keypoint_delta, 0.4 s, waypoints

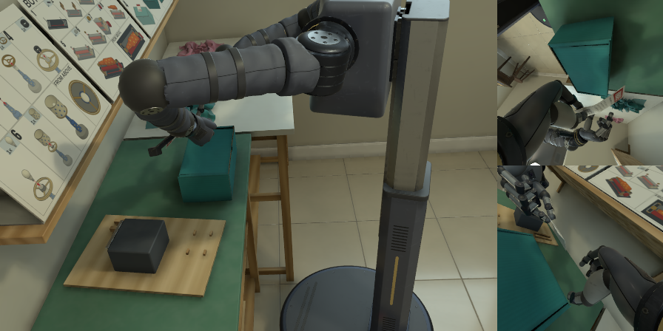R -257 709 1309, -33 91 -26, -71 -42 -56, 40, tips 15 9 124, 15 84 126, 6 44 74, -10 41 66, -21 39 59. L -224 664 1165, -29 11 95, -57 -82 -8, 0, tips 15 -39 124, 17 -51 125, 6 -43 67, -10 -41 60, -22 -40 55. Base. Camera 881, -5 58 82, 100 9 0

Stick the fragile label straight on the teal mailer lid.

R500500499504502502497498497t500500500i500500500m500500500r500500500l500500500 L496512518547505512547505507t501495499i500503499m500500500r500500499l501500500 B500500500
